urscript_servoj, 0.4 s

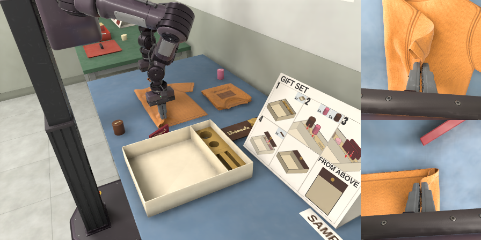R joints 72 38 -123 110 -51 -28 68, 301 -152 50, 0 0 -100, -100 1 0, 3. L joints 82 29 -124 107 -55 -18 74, 353 116 90, 1 0 -100, 100 -1 1, 3. Torso joints 900. Base. Camera 3 -1191 706, 28 79 -54, 92 -39 -9
servoj([1.2525, 0.6624, -2.1501, 1.9272, -0.8918, -0.4961, 1.1800]) # right
rq_move(249) # right
servoj([1.4311, 0.5069, -2.1590, 1.8735, -0.9650, -0.3123, 1.2989]) # left
rq_move(247) # left
set_torso([0.900])
set_base([0.000, 0.000, 0.0000])

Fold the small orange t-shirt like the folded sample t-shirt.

servoj([1.2491, 0.6791, -2.1540, 1.9750, -0.9024, -0.5276, 1.2026]) # right
rq_move(253) # right
servoj([1.4463, 0.5389, -2.1474, 2.0066, -1.0154, -0.3640, 1.3867]) # left
rq_move(243) # left
set_base([0.000, 0.000, -0.0001])
